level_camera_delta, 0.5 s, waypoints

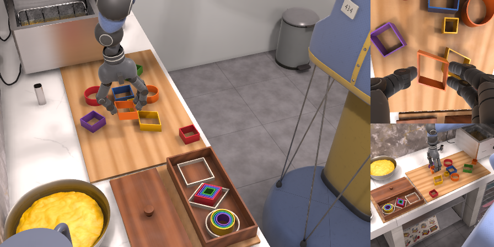R -184 852 1037, 7 100 5, 94 -8 32, 53, tips 0 -38 176, 15 38 178, -15 38 178. Base. Camera 958, 0 67 75, 100 0 0

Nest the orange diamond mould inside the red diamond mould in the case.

R624500348498444493485t500504499i500497500m500497500 B500500500
